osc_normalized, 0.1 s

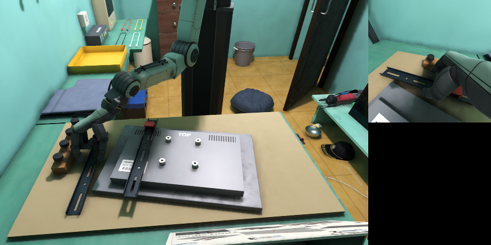R 680 -264 40, 51 12 -85, 22 -97 -1, 25, tips 19 25 149, 20 87 150, 8 52 90, -13 49 80. Base. Camera 1128 142 595, -76 -16 -62, -20 98 -1

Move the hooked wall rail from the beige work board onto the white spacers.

[0.004, -0.001, -0.015, 0.000, 0.000, 0.000, 0.68, 0.000, 0.019, 0.000, 0.000, -0.019, 0.000, 0.000, 0.000, 0.000, 0.000, 0.000, 0.000, 0.000, 0.000, 0.000]
